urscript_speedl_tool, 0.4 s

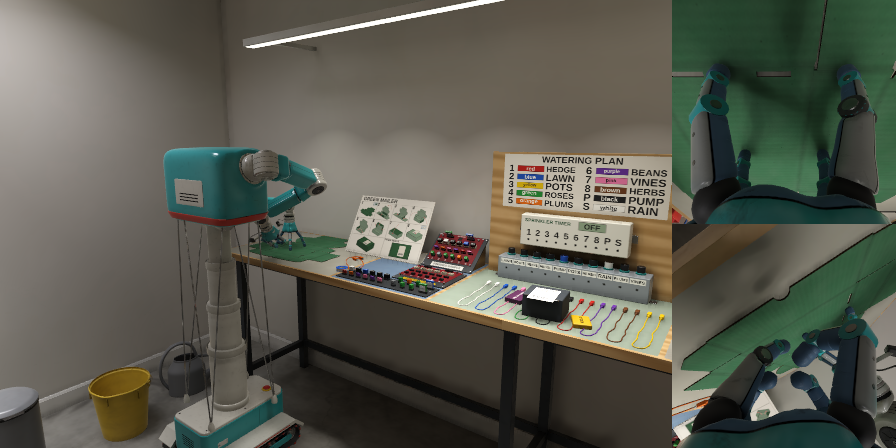R -297 545 2236, 24 80 56, 29 -61 74, 6, tips 0 0 123, 20 0 91, 0 19 91, -20 0 91. L -249 593 2429, 1 100 0, -9 0 100, 126, tips 0 74 123, 75 0 122, 0 -73 123, -73 0 123. Base. Camera 1454, 0 20 98, 100 2 0

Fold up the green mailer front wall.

speedl(in_tool([0.022, -0.111, 0.039, 0.17, 0.00, 0.01]), a=5) # right
rq_move(243) # right
set_thumb([0.000, 0.000, 0.000]) # right
set_index([0.000, 0.000, 0.000]) # right
set_middle([0.000, 0.000, 0.000]) # right
set_ring([0.000, 0.000, 0.000]) # right
speedl(in_tool([0.000, 0.000, 0.000, 0.00, 0.00, 0.00]), a=5) # left
rq_move(14) # left
set_thumb([0.000, -0.003, 0.001]) # left
set_index([-0.005, 0.000, 0.002]) # left
set_middle([0.000, 0.000, 0.000]) # left
set_ring([0.000, 0.000, 0.000]) # left
set_base([0.000, 0.000, 0.000])
